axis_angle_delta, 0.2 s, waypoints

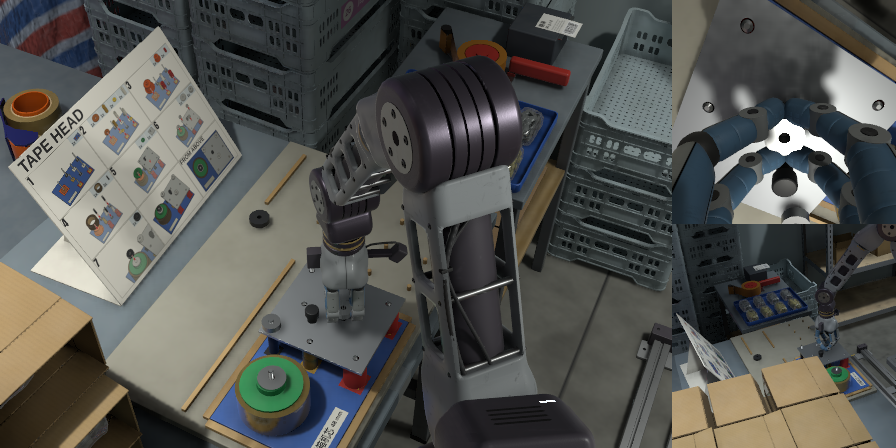R 612 -258 114, 0 0 -100, -52 85 0, 0, tips 19 -6 146, 18 7 146, -18 7 146, -18 -6 146. Base. Camera 232 489 1169, 32 -61 -72, -89 -46 0

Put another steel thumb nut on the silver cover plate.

position: 0.0 0.0 -0.5; rotation: 0.16 -0.13 -0.98 0.1; thumb: 0.0 0.6 -0.2; index: 0.0 -1.1 -0.4; middle: 0.0 -0.7 -0.3; ring: 0.0 0.8 -0.3
base: 0.0 0.0 0.0
